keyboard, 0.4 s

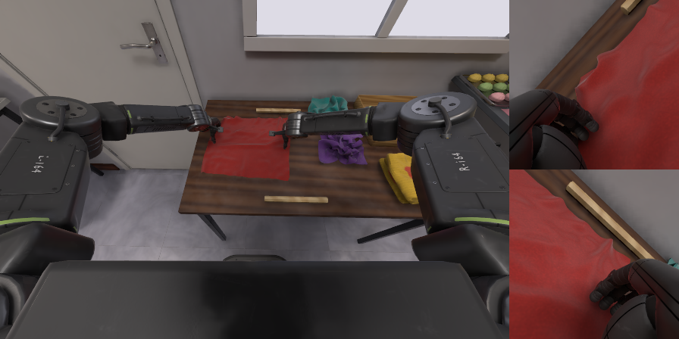R 129 554 492, 0 100 0, 8 0 100, 58, tips 12 4 104, 17 74 105, 3 75 105, -10 75 102, -23 76 91. L -168 553 522, 0 100 0, -14 0 -99, 58, tips 12 -4 105, 18 -75 105, 3 -75 105, -11 -75 102, -23 -76 91. Base. Head 0 58. Camera 1333, 0 85 53, 100 0 0

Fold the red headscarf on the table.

R> d1 f1 L> f1
